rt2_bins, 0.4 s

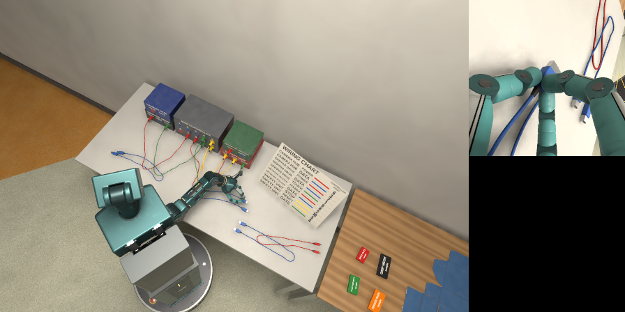R 13 -509 848, -77 -30 -56, -57 71 41, 7, tips 0 -15 152, 3 2 147, -15 8 152. Base. Camera -364 -35 2449, 34 -33 -88, -58 -81 8

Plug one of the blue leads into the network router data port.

0 129 128 129 128 128 128 255 128 125 129 131 130 130 124 130 130 128 128 128
